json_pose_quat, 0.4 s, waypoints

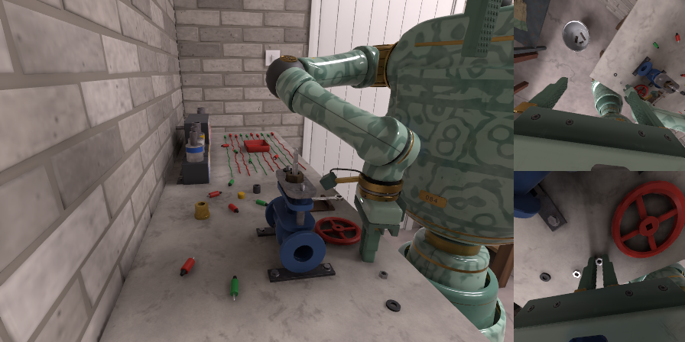R 385 20 14, 1 -1 -100, -60 -80 0, 12. L 512 231 356, 0 0 -100, 0 -100 0, 110. Base. Camera 771 288 334, -45 -82 -35, -88 48 0
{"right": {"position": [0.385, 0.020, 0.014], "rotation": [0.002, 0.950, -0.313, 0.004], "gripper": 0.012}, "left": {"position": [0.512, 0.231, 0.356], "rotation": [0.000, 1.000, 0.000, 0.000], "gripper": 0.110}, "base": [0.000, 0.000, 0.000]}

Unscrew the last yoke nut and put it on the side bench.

{"right": {"position": [0.386, 0.019, 0.013], "gripper": 0.023}, "left": {"position": [0.513, 0.231, 0.356]}}
